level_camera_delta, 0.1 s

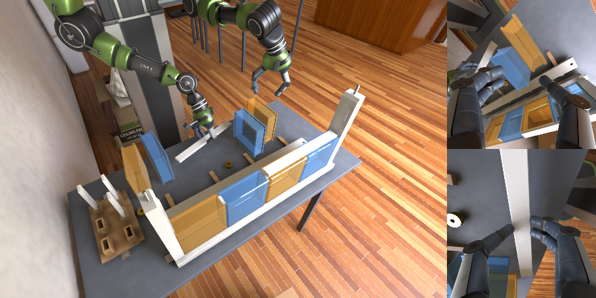R -95 648 646, -3 100 3, -73 -4 68, 24, tips 0 -20 144, 12 21 146, -12 21 146. L 139 457 689, -15 99 7, 97 16 -19, 58, tips 0 38 145, 12 -37 146, -12 -36 146. Base. Camera 706, -2 74 67, 100 3 0

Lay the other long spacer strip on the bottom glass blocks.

R505468454498478500485t500515495i500486496m500487496 L487514493501482495501t500500500i500500500m500500500 B500500500
